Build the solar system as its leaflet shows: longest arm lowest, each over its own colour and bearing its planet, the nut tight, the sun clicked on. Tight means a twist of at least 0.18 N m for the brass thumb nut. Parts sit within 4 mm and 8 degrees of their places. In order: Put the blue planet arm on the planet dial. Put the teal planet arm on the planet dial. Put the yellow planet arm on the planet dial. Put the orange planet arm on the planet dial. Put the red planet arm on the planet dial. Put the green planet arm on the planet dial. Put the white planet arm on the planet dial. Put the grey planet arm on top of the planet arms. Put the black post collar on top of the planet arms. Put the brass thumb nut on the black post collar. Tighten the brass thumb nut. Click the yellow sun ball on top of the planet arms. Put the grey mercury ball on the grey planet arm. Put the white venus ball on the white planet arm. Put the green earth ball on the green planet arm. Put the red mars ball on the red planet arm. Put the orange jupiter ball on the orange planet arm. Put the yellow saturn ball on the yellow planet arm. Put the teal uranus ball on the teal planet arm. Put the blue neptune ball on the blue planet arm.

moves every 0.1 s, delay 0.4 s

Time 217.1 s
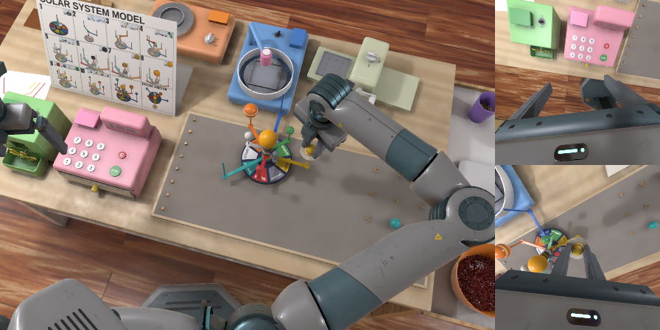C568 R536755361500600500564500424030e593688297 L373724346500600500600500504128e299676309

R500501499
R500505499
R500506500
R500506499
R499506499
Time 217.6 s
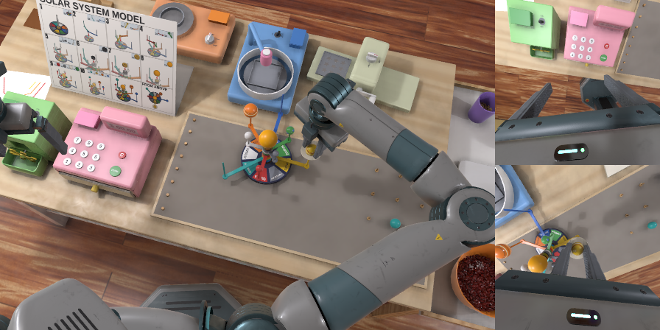C568 R537755361500600500564500424030e593688297 L373724346500600500600500504128e299676309

R499506499
R499506499
hold
hold
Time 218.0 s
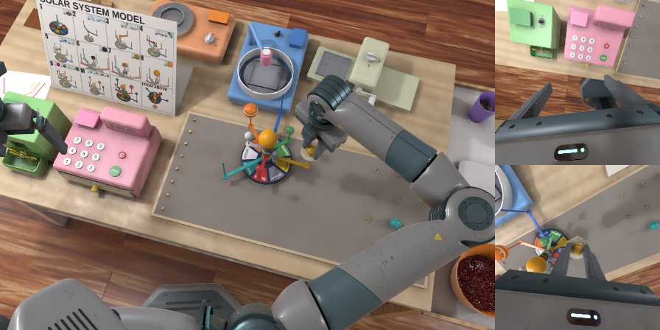C568 R537757361500600500564500424030e593689297 L373724346500600500600500504128e299676309

R500499499
hold
hold
hold
R499499499500500500515
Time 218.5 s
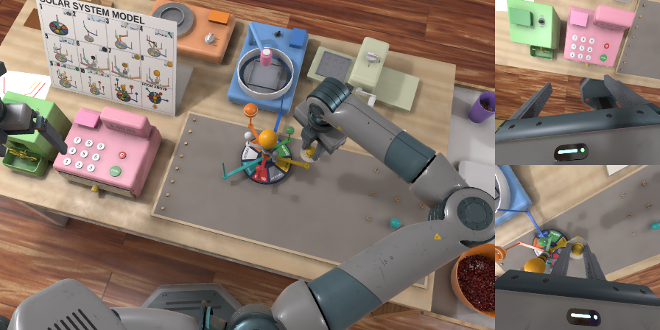C568 R537759361500600500564500424030e593690297 L373724346500600500600500504128e299676309

hold
hold
hold
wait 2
R500489499
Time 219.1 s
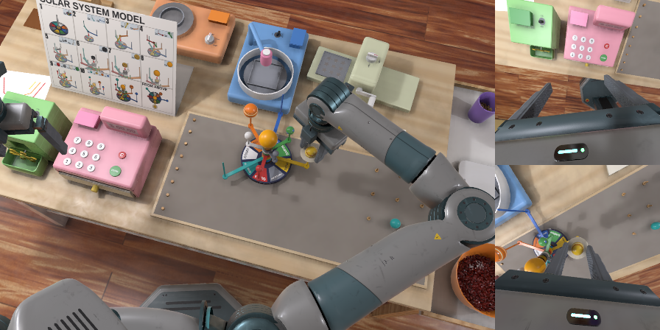C568 R537759361500600500564500424045e593690297 L373724346500600500600500504128e299676309

R503481497
R515476489
R529480479
R546491468
R557502460
R564513456
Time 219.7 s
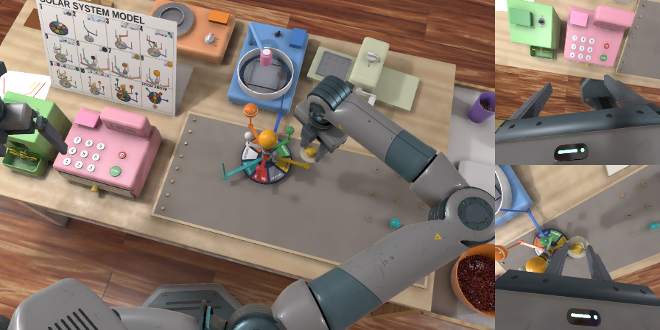C568 R537756361500600500564500424045e593689297 L373724346500600500600500504128e299676309

R565519455500500500497
R564524456
R563527456
R561531457
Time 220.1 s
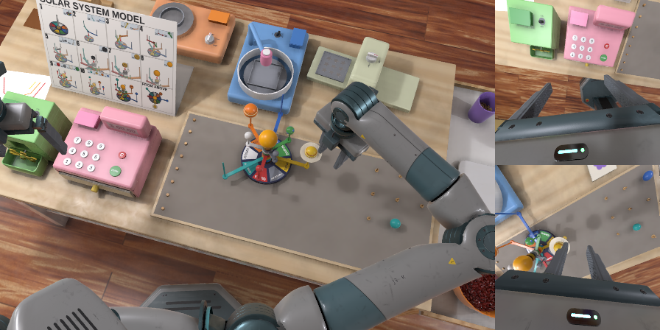C568 R550752352500600500564500424045e599691283 L373724346500600500600500504128e299676309

R559534458e502516443
R554536462e500514450
R546537468e498514461
R532532478e499507475
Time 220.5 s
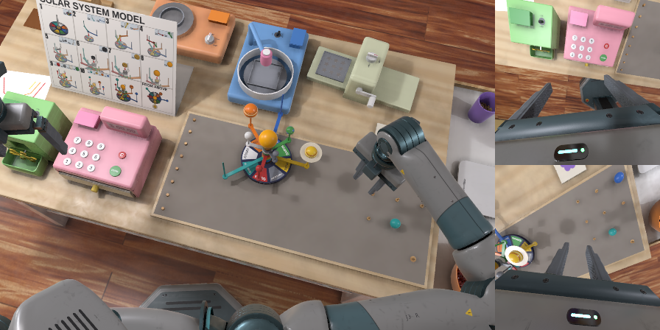C568 R572760337499600500565501424042e606699259 L373724346500600500600500504128e299676309

R519526486e499503486
R508515493
hold
hold
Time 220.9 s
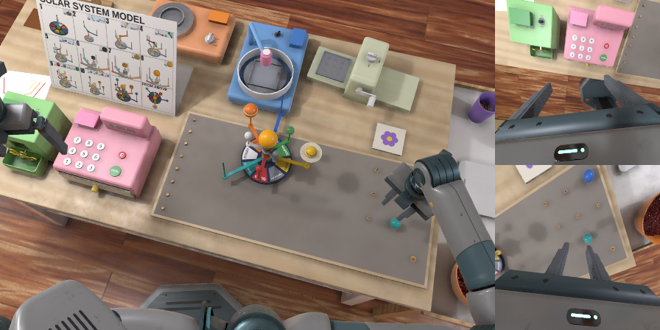C568 R591772324499600500565501424042e606704240 L373723346500600500600500504128e299676309

R499499499
hold
R499501499
R499512499
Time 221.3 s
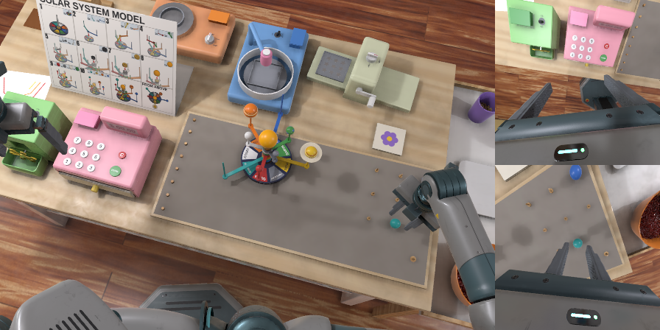C568 R597780321500600500565500424042e606705237 L373724346500600500600500504128e300676309

R499525499
R499532499
R499530499
R499519499
hold
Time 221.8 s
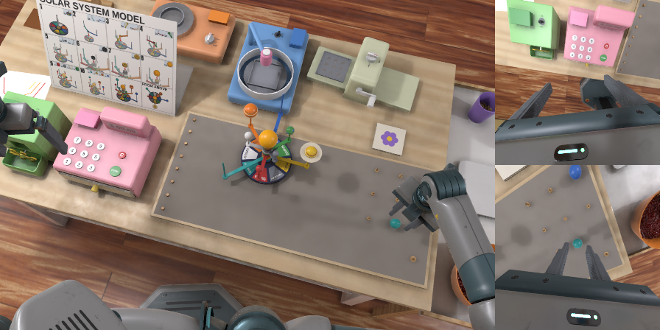C568 R597781321500600500564500424042e606705237 L373724346500600500600500504128e300676309

hold
hold
R499499499500500499460
R500499499500500499460
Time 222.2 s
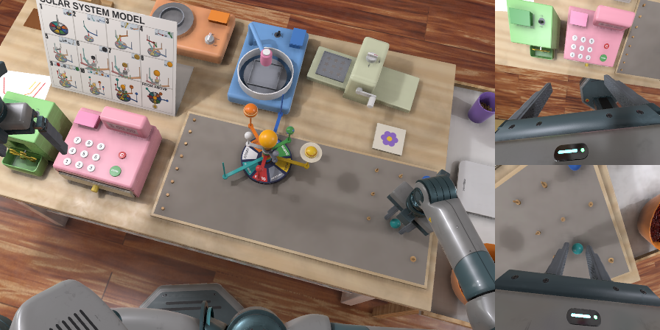C568 R596791321500600500564500424042e606704239 L373724346500600500600500504128e300676309

R499499499500500499472
hold
hold
hold
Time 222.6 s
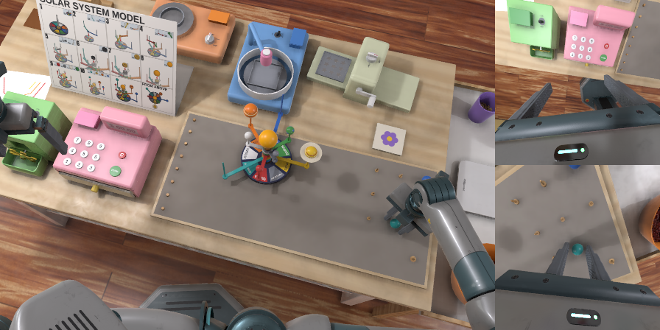C568 R596792321500600500564500424028e606704239 L373724346500600500600500504128e300676309

R499489499
R496479500500497500500
R482469504500486500500
R465466509500472501500
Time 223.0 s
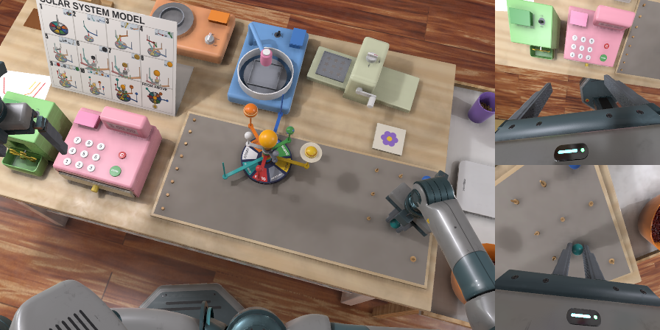C568 R596792321501600500564499423027e606704239 L373724346500600500600500504128e300676309

R445464515500459500500
R432463519500452500500
R424464520500451500500
R422465521499453501500
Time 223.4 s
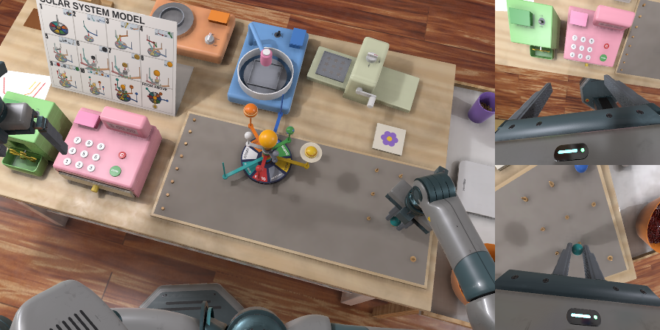C568 R594785322501600500571500429027e606704238 L373724346500600500600500504128e300676309

R421467520499457501500e494486564
R420469521499459501500e489480571 Le500498500
R419470521500460501500
R418471522500461500500
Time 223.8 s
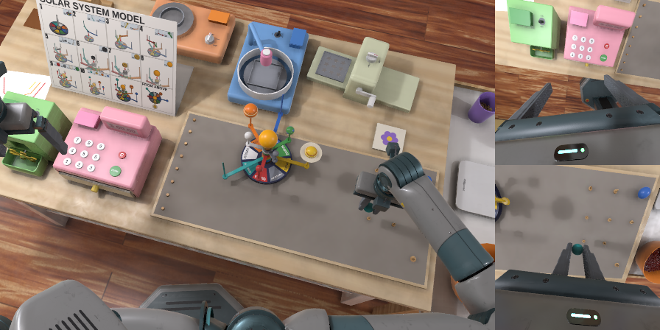C568 R571773328501600501597499476027e606702248 L373724346500600500600500504128e300676309

R417471522500460500500
R418474522500461500500e462471582
R418476521500459501500
R417478521500458501500
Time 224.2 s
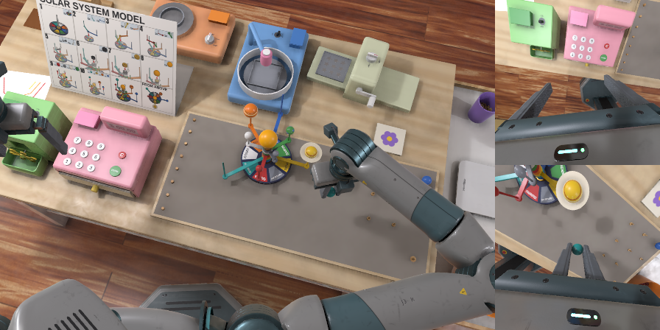C568 R544763336501600500597499525027e603696270 L373724346500600500600500504128e299676309

R416482522499455501500
R417487523500452501500e438482570
R422495521500451501500
R431504518500454501500
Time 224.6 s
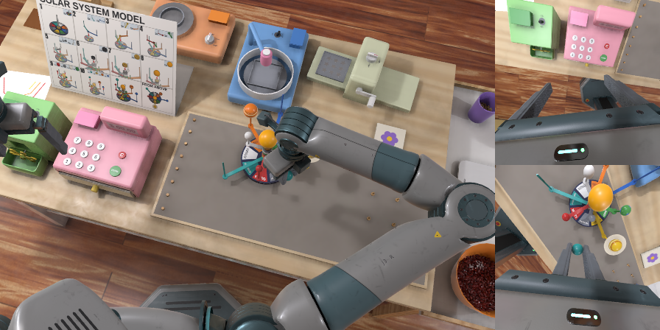C568 R516754343501600500574499567027e592686298 L373724346500600500600500504128e300676309

R451513512500466501500
R470518507500480501500
R488514503501491501500
hold
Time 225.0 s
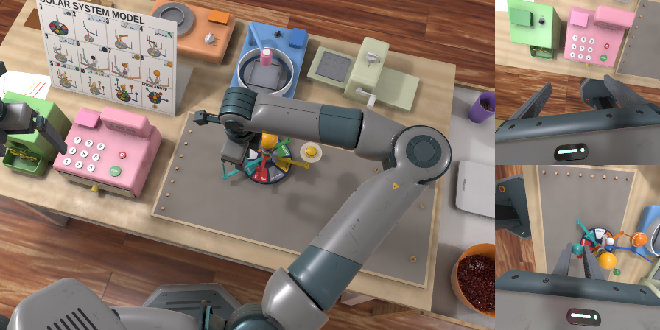C568 R489750351501600500527500596027e571680323 L373724346500600500600500504128e299676308

hold
hold
hold
hold
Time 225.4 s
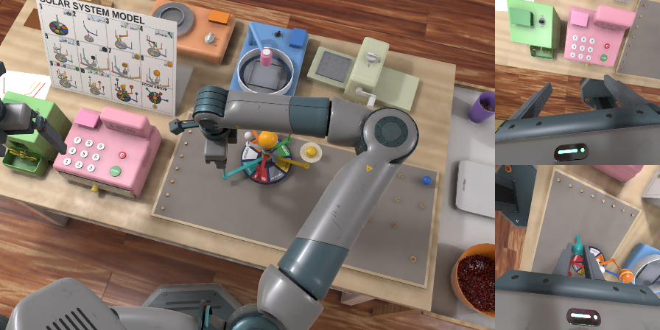C568 R478756354501600500502500600027e560682333 L373724346500600500600500504128e299676308

hold
R501500499
R502500499
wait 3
R500500499
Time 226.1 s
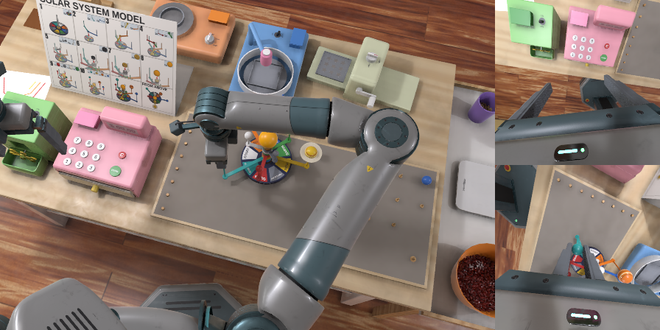C568 R478756354501600500502500600027e560682333 L373724346500600500600500504128e299676308

R500502499
R500504499
R501506499
R501506499
R500507499
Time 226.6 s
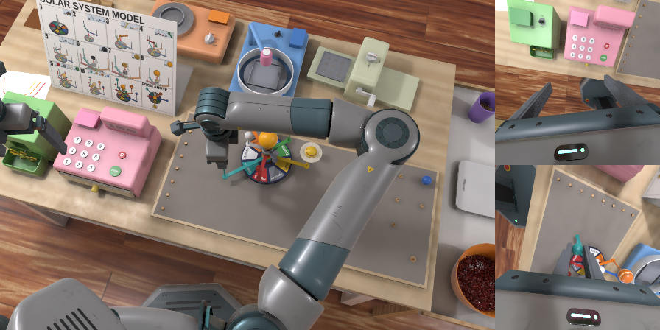C568 R479756354501600500502500600027e560683332 L373724346500600500600500504128e299676308

R500507499
R500507499
R500506499
R500506499
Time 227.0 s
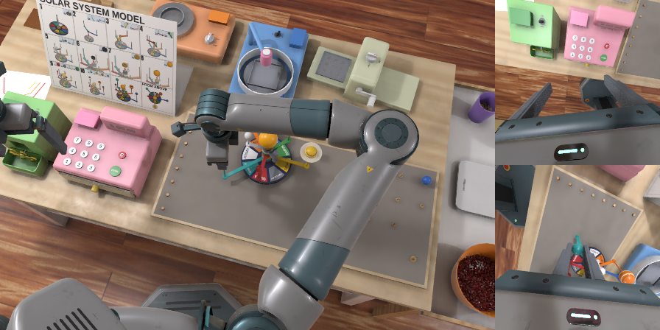C568 R479758354501600500502500600027e560684333 L373724346500600500600500504128e299676308

R500506499
hold
R500499499
hold
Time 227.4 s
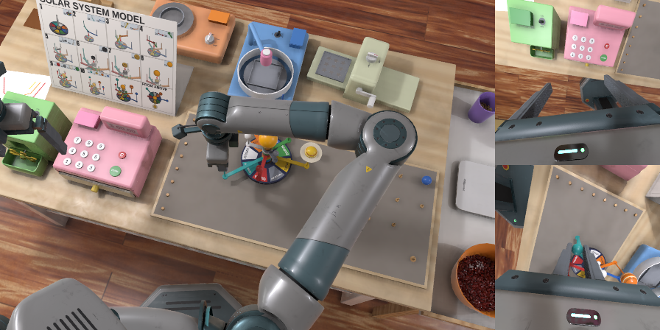C568 R479761354501600500502500600027e560685333 L373724346500600500600500504128e299676308

hold
hold
hold
hold
R501499499500500500513
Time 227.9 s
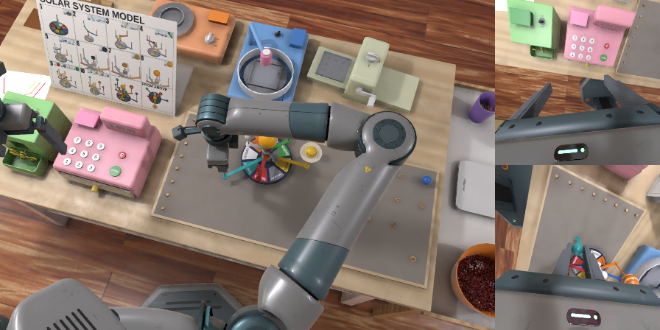C568 R479762354501600500502500600027e560686333 L373724346500600500600500504128e299676308

hold
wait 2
R500485499
R501470499
R506458499500501501500
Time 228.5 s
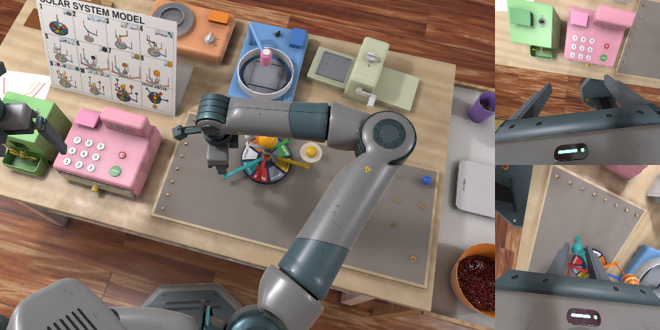C568 R479762354501600500502500600040e560686333 L373724346500600500600500504128e299676308

R516456499500502500500
R538464499500504500500
R560474498500505500500e544493460
R577487498500506500500
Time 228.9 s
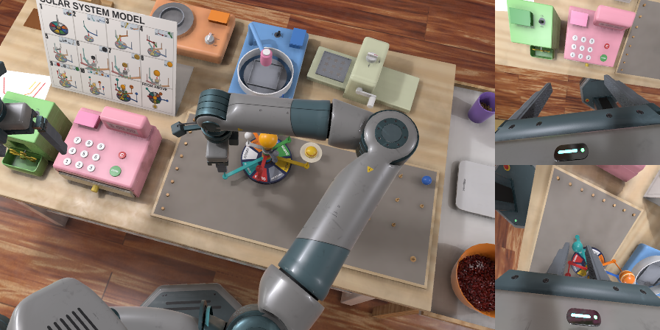C568 R479756354500600500502500600040e560684333 L373724346500600500600500504128e299676308

R584496497500506500503
R585504497500506500500
R585509498500506499500
R585512498500505499500e538518444
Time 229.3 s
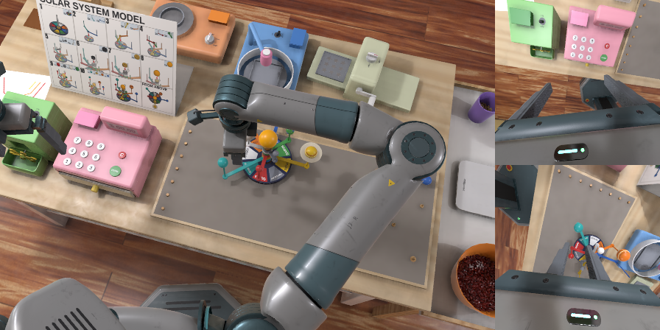C568 R492744354500600500506500600040e569679325 L372724346500600500600500504128e299676308

R585514498500505499500
R585515498500505499500
R584517498500505499500
R583518498500504499500
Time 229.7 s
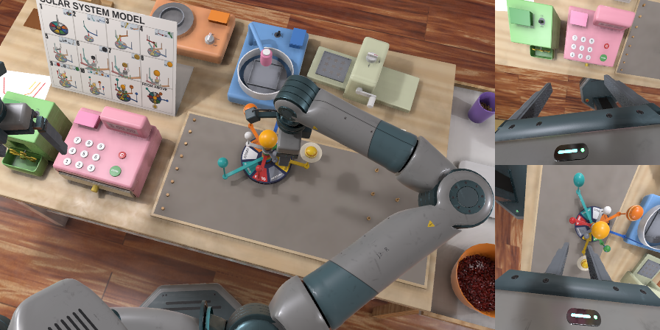C568 R521746354499600500513500599043e588685305 L373724346500600500600500504128e299676308

R583520498500504499500
R583521498500504499500
R582522499501505498500
R582523499501505498500
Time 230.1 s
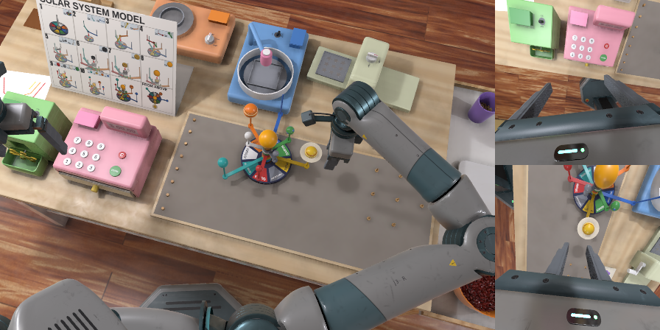C568 R550751353499600500519500598043e598691285 L373724346500600500600500504128e299676308

R581525499501505498500
R581527499500505499500
R579529499500505499500
R574531499500505499500
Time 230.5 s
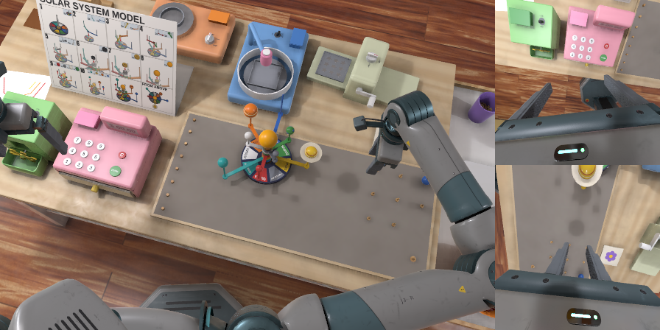C568 R579759353499600500524501597043e603696272 L373724346500600500600500504128e299676308

R565531499501505498500e498501508 Le501500501
R548528500501504498500
R530522500
R514513501
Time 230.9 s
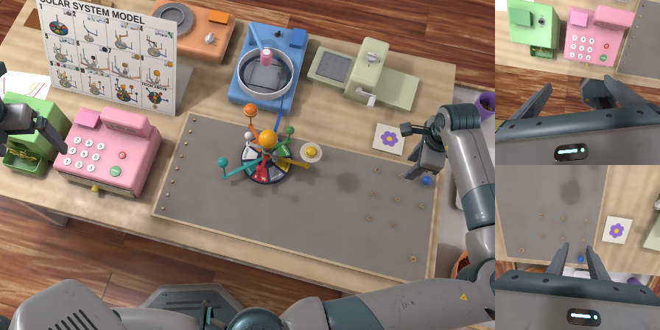C568 R606769353498600499530501595043e604698268 L373724346500600500600500504128e299676308

R505506501
hold
hold
hold
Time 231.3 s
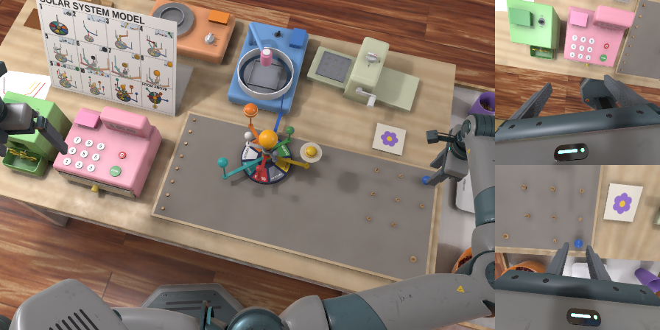C568 R623778352499600499534501594043e604699270 L373724346500600500600500504128e299676308

hold
R499498499
R498498499
R497497499
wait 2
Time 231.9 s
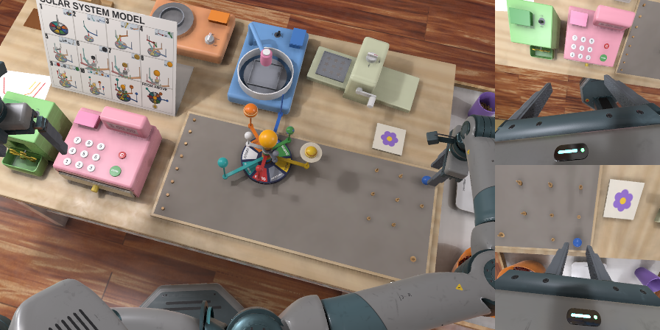C568 R623779353500600500534500594043e604699270 L373724346500600500600500504128e299676308

hold
R499513499
R499526499
R500535499
R500531499
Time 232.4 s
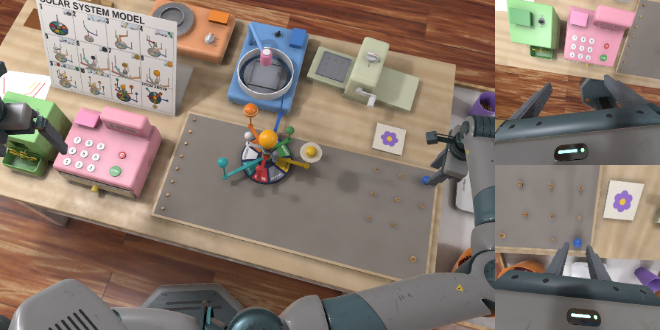C568 R623779353500600500534500594043e604699270 L373724346500600500600500504128e299676308

R499520499
hold
hold
hold
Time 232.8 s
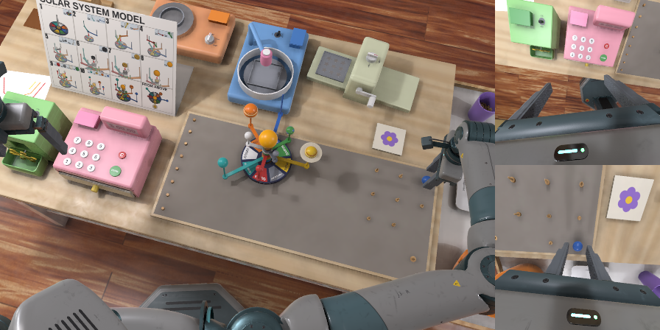C568 R623786353500600500534500594043e603701272 L373724346500600500600500504128e299676308

hold
R500499500500500500460
R500499499500500500460
R499498499500500500468
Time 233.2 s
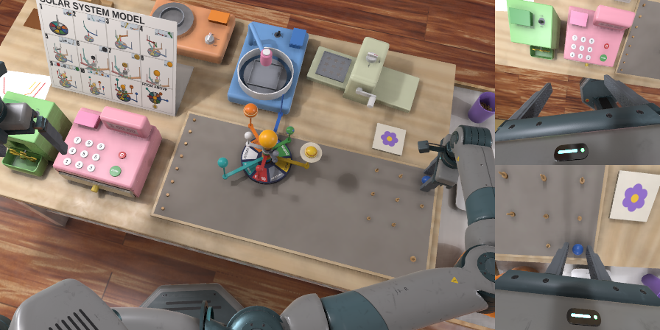C568 R623792352500600500534500594043e603702272 L373724346500600500600500504128e299676308

R499498499
hold
hold
R499484499
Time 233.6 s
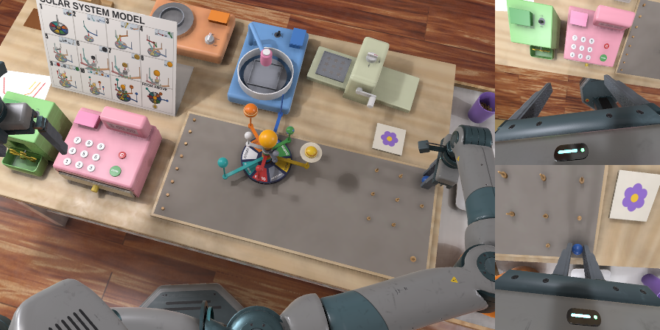C568 R623792353500600500534500594026e603702273 L373724346500600500600500504128e299676308

R497467500500501500500
R490445504501504500500
R481433508500507500500
R467430515500512500500
R455436522499516500500
R442447528499519500500e491484529
